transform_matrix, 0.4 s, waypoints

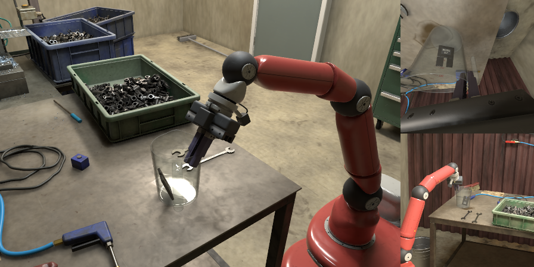R 638 -137 915, 59 4 -81, -14 99 -6, 6. Camera 1005 372 1359, -52 -68 -51, -80 60 2
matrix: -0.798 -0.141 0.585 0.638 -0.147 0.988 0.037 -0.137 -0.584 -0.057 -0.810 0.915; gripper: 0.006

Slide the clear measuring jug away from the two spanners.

matrix: -0.795 -0.141 0.590 0.675 -0.150 0.988 0.034 -0.144 -0.588 -0.062 -0.806 0.916; gripper: 0.000
